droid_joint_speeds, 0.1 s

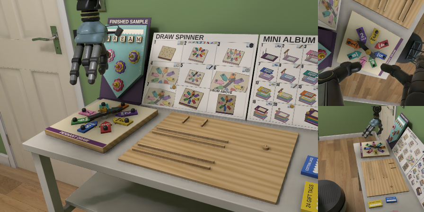R joints -19 46 -27 102 26 44 149, 710 -8 191, -9 -2 -100, -98 -17 9, 49, tips 0 -37 161, 30 121 160, 0 36 163, -30 119 161. Torso joints 637. Camera -135 -589 495, 84 36 -40, 36 -93 -8

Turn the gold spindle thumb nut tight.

[0.28, -0.20, 0.36, 0.11, -0.41, -0.20, -1.24, 0.55, 0.000, -0.035, 0.060, 0.000, 0.002, -0.012, 0.000, 0.030, 0.057, 0.000, 0.000, 0.000, 0.002]
